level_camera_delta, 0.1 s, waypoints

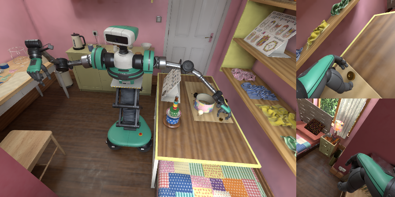R -613 496 736, 17 99 -1, 3 -1 -100, 39, tips 15 10 125, 15 83 126, 6 44 74, -10 40 66, -21 39 59. L 668 877 825, 1 100 1, -92 0 39, 49, tips 15 -15 125, 24 -79 126, 6 -79 125, -10 -40 66, -21 -39 60. Base. Camera 1705, 2 64 77, 100 -3 0

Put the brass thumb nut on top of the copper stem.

R499500501501500499501t500500500i500501500m500500500r500500500l501500500 L500524500499501500501t500500500i500499500m500500500r500500500l500500500 B500500500
